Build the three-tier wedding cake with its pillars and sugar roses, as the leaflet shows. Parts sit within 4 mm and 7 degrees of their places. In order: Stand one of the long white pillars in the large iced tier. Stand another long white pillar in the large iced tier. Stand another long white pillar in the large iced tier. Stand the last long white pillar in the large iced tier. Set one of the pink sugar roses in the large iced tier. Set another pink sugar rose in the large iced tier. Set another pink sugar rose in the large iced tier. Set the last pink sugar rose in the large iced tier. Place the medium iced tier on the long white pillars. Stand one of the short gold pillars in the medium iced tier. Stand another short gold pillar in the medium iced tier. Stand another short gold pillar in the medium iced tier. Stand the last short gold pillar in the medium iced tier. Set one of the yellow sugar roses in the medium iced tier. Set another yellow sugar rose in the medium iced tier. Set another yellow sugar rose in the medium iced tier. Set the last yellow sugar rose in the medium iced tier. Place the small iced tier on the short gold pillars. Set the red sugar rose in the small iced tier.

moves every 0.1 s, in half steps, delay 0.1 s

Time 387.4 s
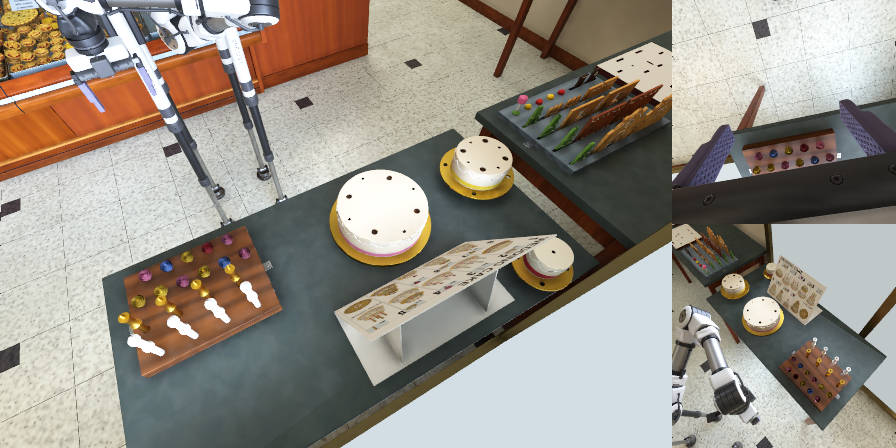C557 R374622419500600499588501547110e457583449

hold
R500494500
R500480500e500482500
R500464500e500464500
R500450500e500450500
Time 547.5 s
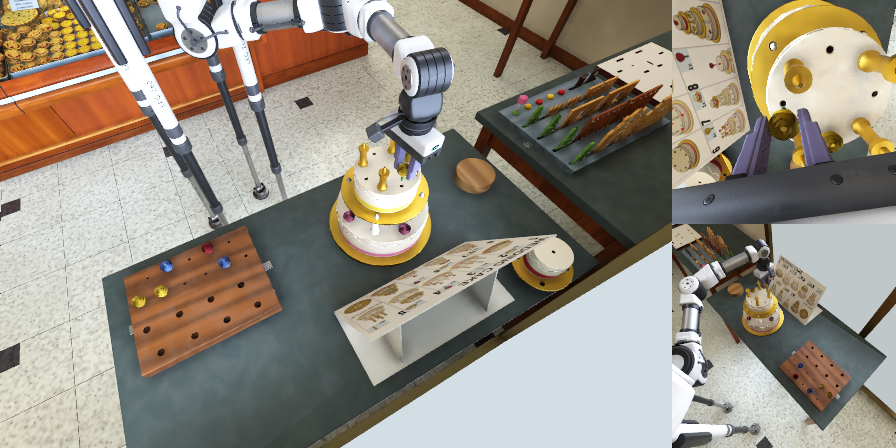C557 R535635370500600500442500581029e503588453

R502532501499500494497
R502530501500500498497
R500528500500500500497
R500528500500500500497
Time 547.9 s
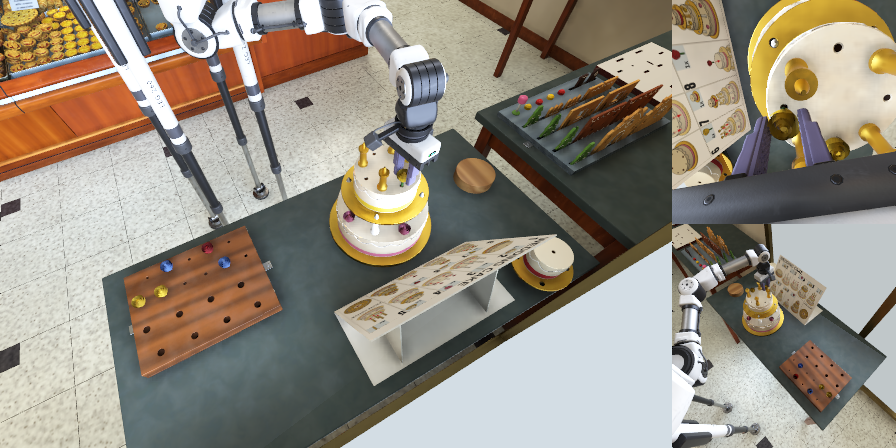C557 R536641370503600499442502581029e503590455

R500524500500500500497
R500518500500500500511
R500510500
hold
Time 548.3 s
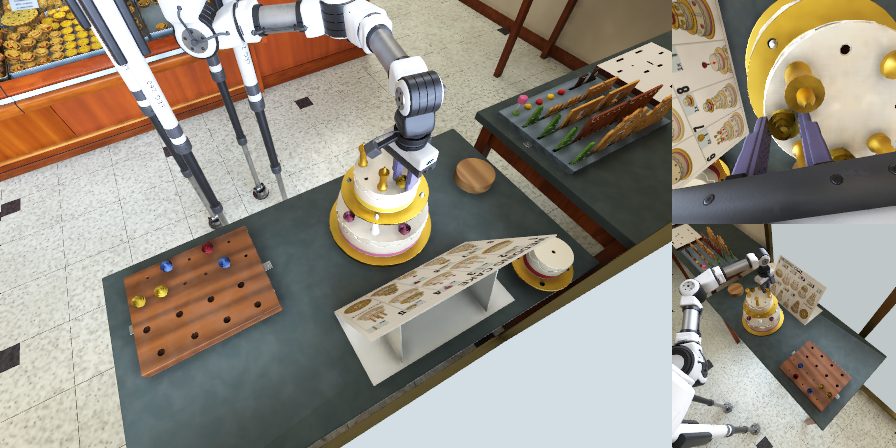C557 R536645370503600499442502581029e503593455

hold
hold
hold
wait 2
R500472500
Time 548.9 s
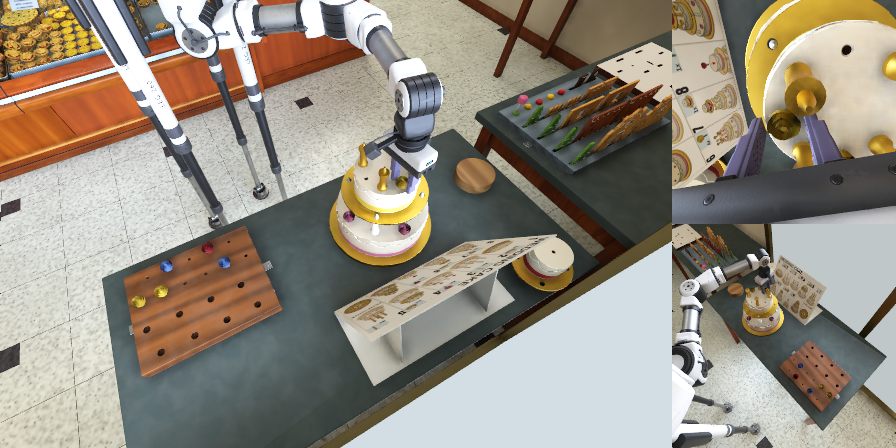C557 R536646370503600499442502581040e503593455

R498442499
R491410498
R482394494
R462392489
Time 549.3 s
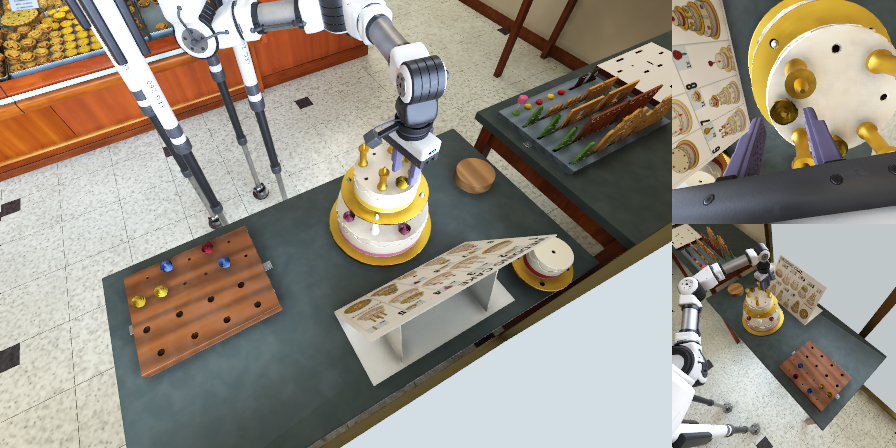C557 R535636370503600499442502581040e503588454

R439406480500500502500
R413440474
R397476468
R390508466
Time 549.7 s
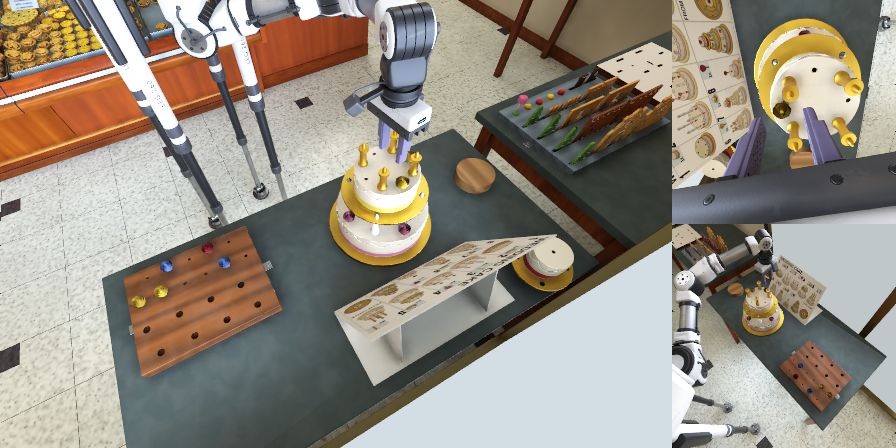C557 R524618367503600499442502581040e500578452

R390530466
R393544469
R395552469
R398554470
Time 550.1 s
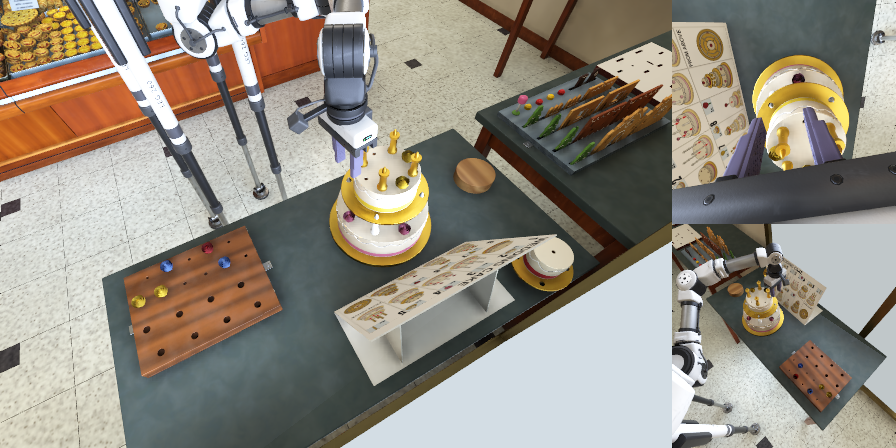C557 R502622360502600500442502581040e500578449

R398556470
R398556470
R397556468
R399556468
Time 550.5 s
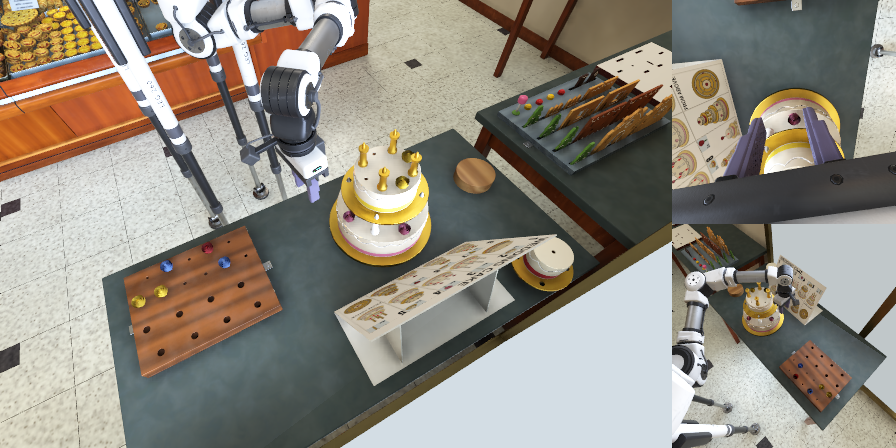C557 R481633355502600500442501581040e499582442

R400556470
R398556470
R398556470
R398556470
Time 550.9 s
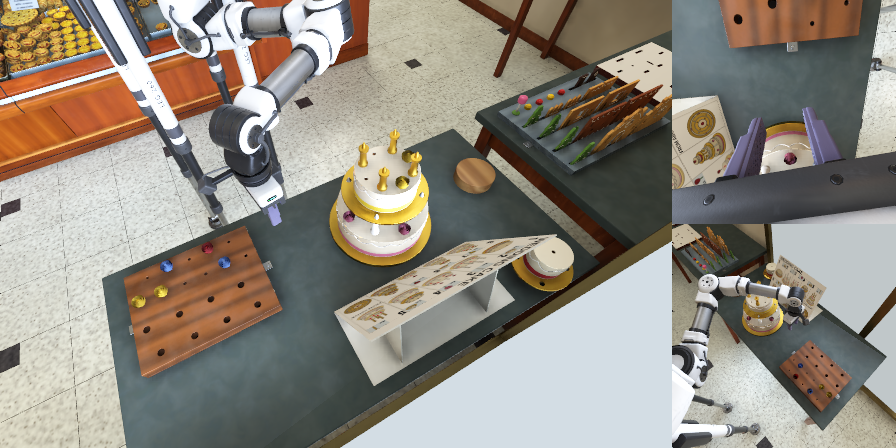C557 R460645349501600500442501581040e496586431

R397556468e470532431
R398556470
R398556470
R398556470
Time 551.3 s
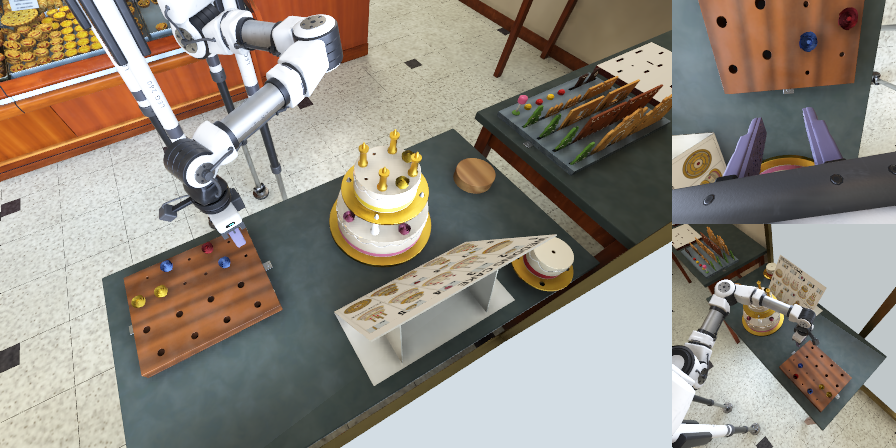C557 R439656343501600500442501581040e490592416

R398556470
R398556470
R400556470
R398556470
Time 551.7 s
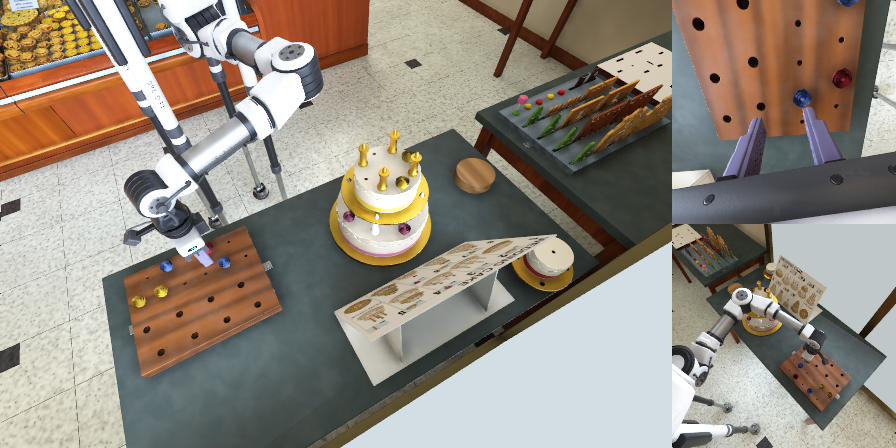C557 R418668337501600500442500581040e479597401

R398558470
R400560472
R404560473
R422554478
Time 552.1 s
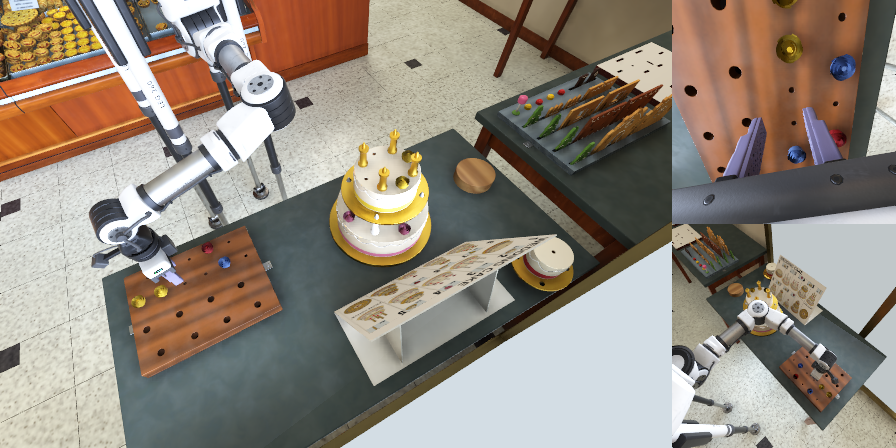C557 R397679331501600501442500581040e464604388

R442546484
R471528491
R489510497
hold
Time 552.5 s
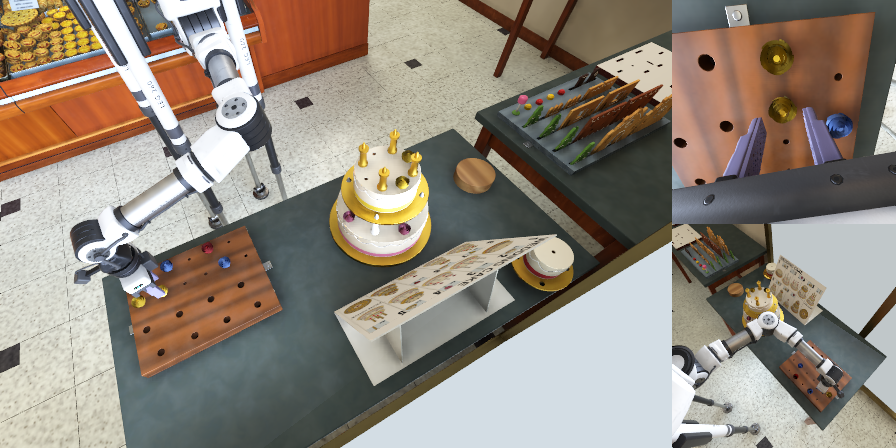C557 R385689327500600501442500581040e453610382

hold
hold
R502516500500500500497
R502532500500500500497
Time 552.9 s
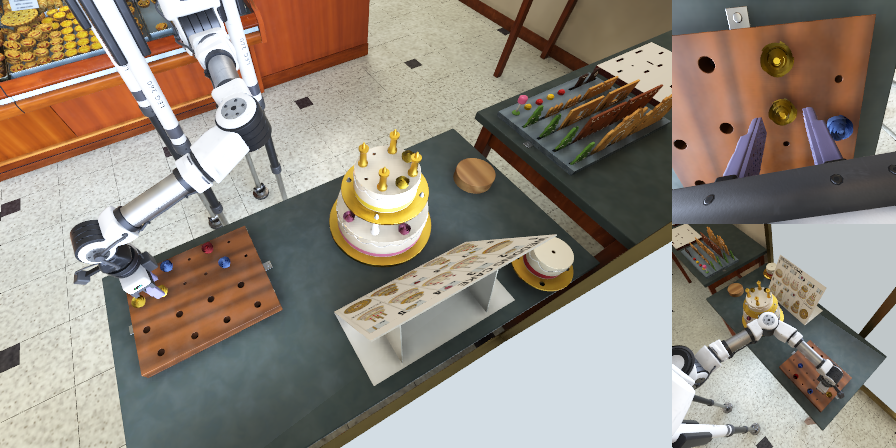C557 R385689327500600500442500581040e453610382

R502538500
R500530500500500500497
R500516500500500500497
R500506500498500500497
